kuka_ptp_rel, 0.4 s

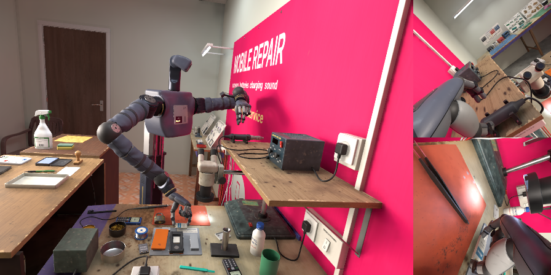R joints 57 65 -112 108 -16 -38 62, 455 -322 22, 33 -37 -87, 75 66 0, 31, tips 15 15 124, 16 77 126, 6 43 65, -9 41 58, -21 40 53. L joints 103 52 -82 122 80 -50 31, 490 60 469, 22 -25 -94, -63 70 -34, 46, tips 15 -16 124, 24 -77 126, 6 -77 125, -10 -40 66, -21 -39 59. Torso joints 762. Base. Camera 1062 -1046 630, -56 80 -21, 80 59 9

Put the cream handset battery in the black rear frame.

R: PTP_REL {A1 9.43, A2 6.94, A3 -3.89, A4 1.82, A5 7.82, A6 14.50, A7 -14.70}
R: GRIP(16.0)
R: SET_middle({middle_x 0.0, middle_y 0.5, middle_z -1.6})
R: SET_ring({ring_x -0.4, ring_y 0.8, ring_z -0.9})
R: SET_little({little_x -0.2, little_y 0.6, little_z -1.0})
L: PTP_REL {A1 -0.03, A2 -0.10, A3 -0.03, A4 -0.13, A5 0.00, A6 0.01, A7 -0.05}
L: GRIP(45.9)
